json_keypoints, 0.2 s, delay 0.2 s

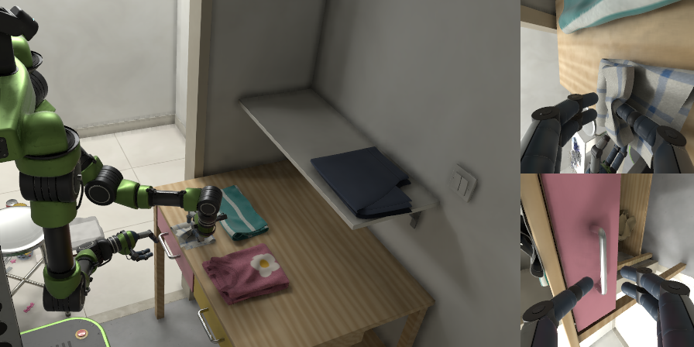R 420 71 690, 82 12 -56, -55 -8 -83, 34, tips 0 -26 146, 12 25 147, -12 25 147. L 558 17 791, 0 74 -67, 0 -67 -74, 24, tips 0 21 146, 12 -20 147, -12 -20 147. Base. Camera -46 -1356 2104, 43 69 -58, 88 -46 10
{"right": {"points": [321.0, 56.9, 757.0, 434.6, 73.5, 712.7, 404.5, 69.4, 667.5], "thumb": [0.0, -26.4, 145.7], "index": [11.5, 25.3, 146.5], "middle": [-11.5, 25.1, 146.6]}, "left": {"points": [558.3, -72.1, 871.3, 558.2, 1.9, 774.3, 558.3, 31.4, 806.8], "thumb": [0.0, 21.1, 145.8], "index": [11.5, -19.8, 147.0], "middle": [-11.5, -19.8, 146.8]}, "base": [0.0, 0.0, 0.000]}

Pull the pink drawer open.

{"right": {"points": [321.0, 57.2, 757.0, 434.5, 73.7, 712.5, 404.6, 69.6, 667.7], "thumb": [0.0, -25.6, 145.7], "index": [11.5, 24.7, 146.5], "middle": [-11.5, 24.9, 146.5]}, "left": {"points": [558.4, -69.6, 876.4, 558.2, 0.6, 775.2, 558.3, 37.8, 816.3], "thumb": [0.0, 27.9, 145.8], "index": [11.5, -26.9, 147.0], "middle": [-11.5, -26.7, 146.8]}}
